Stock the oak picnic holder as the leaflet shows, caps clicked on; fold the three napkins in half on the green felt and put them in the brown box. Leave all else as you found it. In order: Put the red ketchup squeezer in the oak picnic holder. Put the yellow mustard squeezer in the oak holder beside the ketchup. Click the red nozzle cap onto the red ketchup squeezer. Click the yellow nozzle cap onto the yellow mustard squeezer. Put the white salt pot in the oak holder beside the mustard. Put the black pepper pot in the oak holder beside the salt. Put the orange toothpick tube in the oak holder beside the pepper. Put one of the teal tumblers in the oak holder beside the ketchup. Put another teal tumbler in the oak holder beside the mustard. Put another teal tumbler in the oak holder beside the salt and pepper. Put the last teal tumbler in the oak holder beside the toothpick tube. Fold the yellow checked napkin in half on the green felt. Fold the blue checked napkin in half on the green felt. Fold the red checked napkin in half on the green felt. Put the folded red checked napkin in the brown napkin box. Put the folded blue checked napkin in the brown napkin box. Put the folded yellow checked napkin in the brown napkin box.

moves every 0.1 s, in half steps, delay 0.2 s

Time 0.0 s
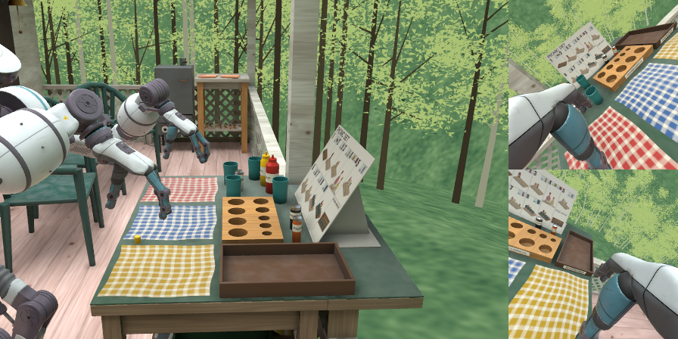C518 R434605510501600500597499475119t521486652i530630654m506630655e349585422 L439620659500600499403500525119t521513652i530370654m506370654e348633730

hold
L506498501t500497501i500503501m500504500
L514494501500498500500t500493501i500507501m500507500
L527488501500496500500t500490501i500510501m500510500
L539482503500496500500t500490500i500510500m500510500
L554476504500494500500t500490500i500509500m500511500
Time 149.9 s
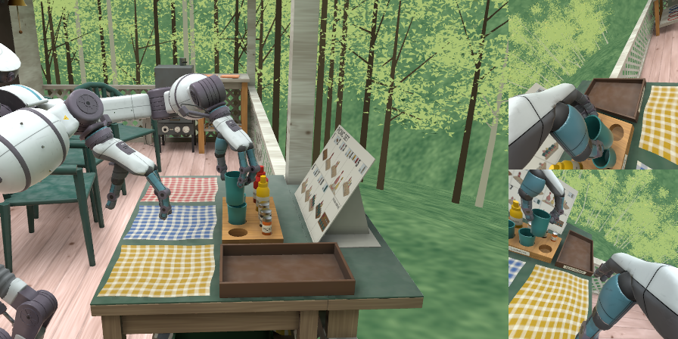C518 R434605510501600500597499475119t521486652i530630654m506630655e349584422 L489607559499600501420499559048t521478653i534410655m510408654e422577676

L505556495
L503548504
L503538504
L502524502
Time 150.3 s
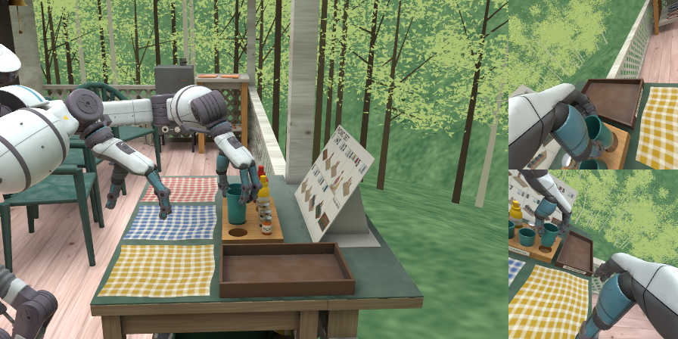C518 R434606510501600500597499475119t521486652i530630654m506630655e349585422 L490618555499600501420499560048t521478653i534410655m510408654e423583674

L502516500
hold
L500502502t502483498
hold
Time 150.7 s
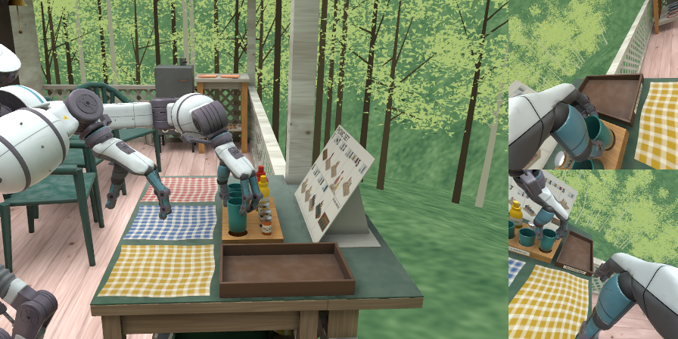C518 R434606510501600500597499475119t521486652i530630654m506630655e349585422 L491623555499600501420499560048t521478653i534410655m510408654e423585674

hold
hold
hold
L500502500
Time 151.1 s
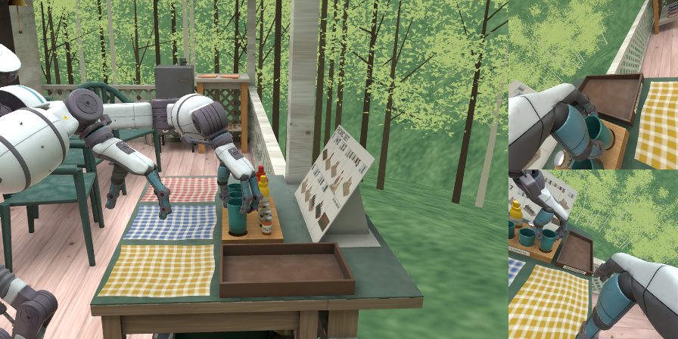C518 R434606510501600500597499475119t521486652i530630654m506630655e349585422 L491623555499600500420499560049t521478653i534410655m510408654e423585675

L502506500e498494502
L502508500e498496502
L500506500
L500510500500500502500
L500510500
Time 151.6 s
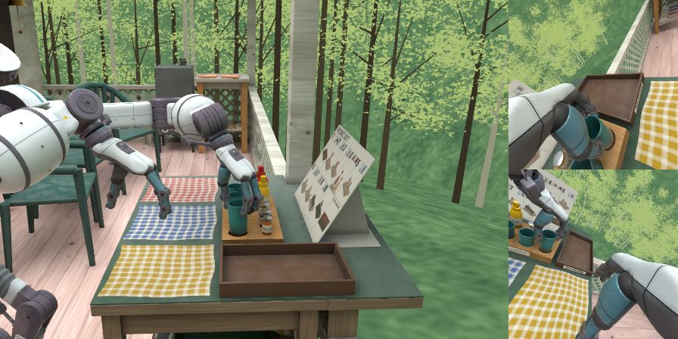C518 R434606510501600500597499475119t521486652i530630654m506630655e348584422 L491625555499600500420499560049t521478653i534410655m510408654e423585675

L500512500
L500512500
L500510500
L500510500
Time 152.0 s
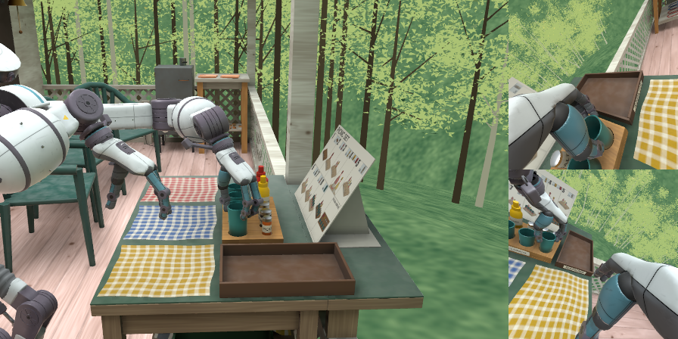C518 R434606510501600500597499475119t521486652i530630654m506630655e349584422 L491627555499600501420499560049t521478653i534410655m510408654e423586675

L500510500
L498512500
L498512500
L500510500
